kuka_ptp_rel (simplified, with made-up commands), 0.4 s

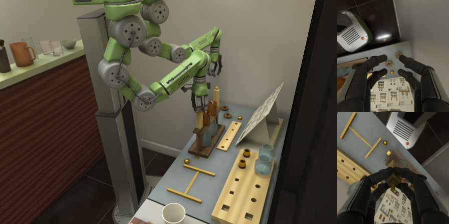R joints -38 -28 52 93 109 161 28, 325 -7 252, 0 0 -100, -47 88 0, 0, tips 18 -6 146, 18 7 146, -18 8 146, -18 -8 146. L joints 45 -15 66 54 131 134 -36, 375 489 239, 0 0 -100, 53 85 0, 25, tips 18 20 146, 18 -20 146, -18 -20 147, -18 20 146. Torso joints 831. Base. Camera 424 -1077 878, -20 84 -51, 98 20 -6

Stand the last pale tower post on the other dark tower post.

R: PTP_REL {A1 0.14, A2 -0.23, A3 -0.91, A4 -0.65, A5 4.97, A6 -5.53, A7 4.82}
R: SET_index({index_x 0.0, index_y 1.0, index_z 0.9})
L: PTP_REL {A1 -0.04, A2 0.13, A3 -0.26, A4 -0.02, A5 0.14, A6 -0.23, A7 0.19}
SET_torso({t1 1.1})
